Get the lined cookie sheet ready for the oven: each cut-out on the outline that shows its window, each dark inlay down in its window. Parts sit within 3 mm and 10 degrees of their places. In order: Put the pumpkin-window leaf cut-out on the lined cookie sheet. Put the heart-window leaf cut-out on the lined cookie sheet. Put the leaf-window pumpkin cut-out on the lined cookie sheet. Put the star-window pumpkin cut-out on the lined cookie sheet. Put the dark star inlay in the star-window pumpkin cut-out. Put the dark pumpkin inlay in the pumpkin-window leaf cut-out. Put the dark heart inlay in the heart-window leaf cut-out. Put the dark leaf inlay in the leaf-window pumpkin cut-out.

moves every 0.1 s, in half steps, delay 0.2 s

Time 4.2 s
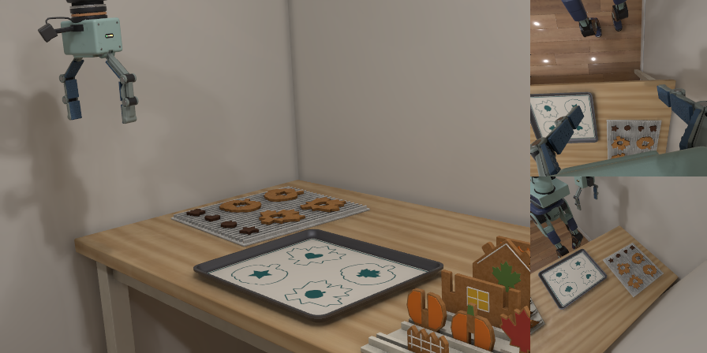C512 R421545605500600500422500563138e370441542

hold
B503500500
B512500500
B524499500
B536499500
B546499500
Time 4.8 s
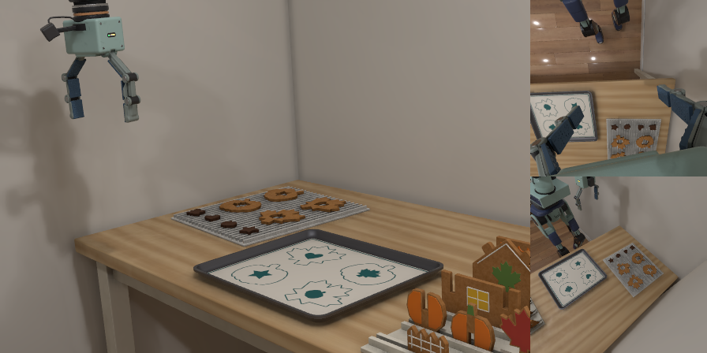C512 R422545606500600500422500563138e372441543

B554499500
B560498500
B563498499
B565498499
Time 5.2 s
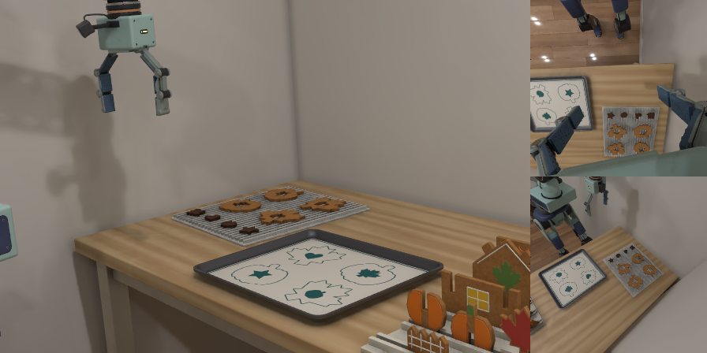C512 R434545620500600500422500563138e384441557

B564498500
B563498500
B557499500
B551499500
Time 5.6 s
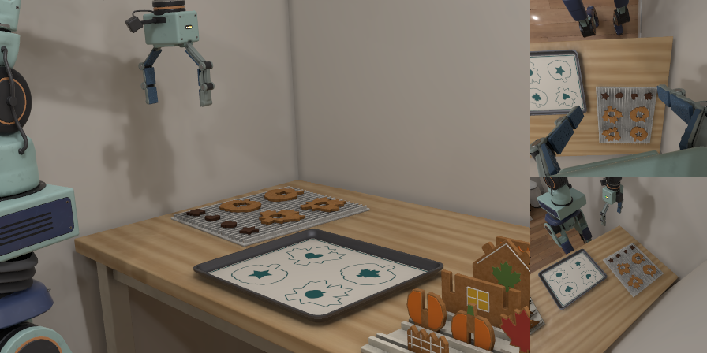C512 R455545644500600500422500563138e402441579

B542499500
B532499500
B520499500
B509500500
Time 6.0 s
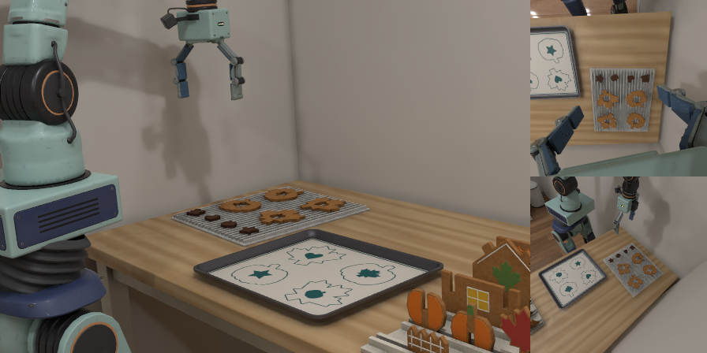C512 R468545661500600500422500563138e416442596

hold
hold
hold
hold
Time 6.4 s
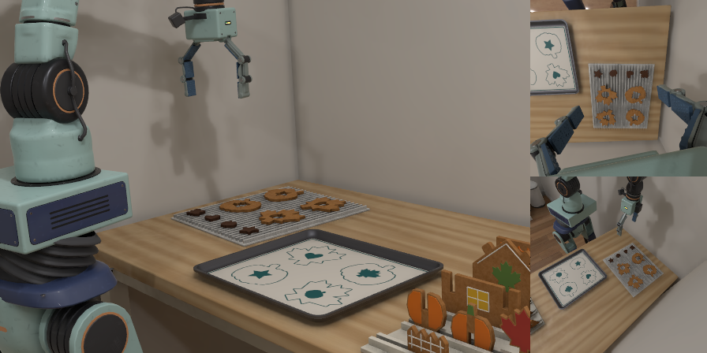C512 R470545663500600500422500563138e420442601

hold
R507512500500500500488
R516526502
R528552503
R538574506
